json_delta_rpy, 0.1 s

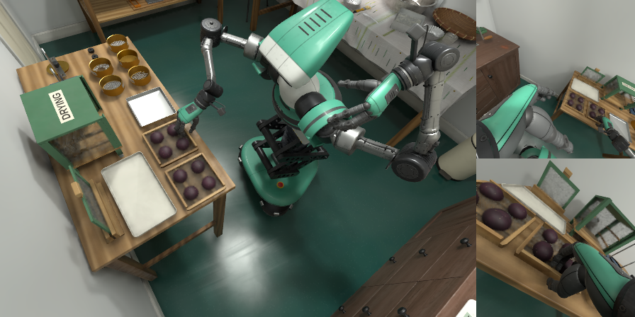R 578 -63 20, 21 4 -98, 96 17 21, 22, tips 15 28 124, 23 65 125, 6 66 125, -10 40 66, -22 39 60. L 244 286 432, 46 -63 -63, -65 -72 24, 96, tips 15 12 123, 21 -106 124, 4 -106 125, -13 -107 122, -28 -104 102. Base. Camera 699 576 891, -27 -43 -86, -91 41 8

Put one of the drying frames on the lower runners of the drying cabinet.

{"right": {"grip": 0.14}}
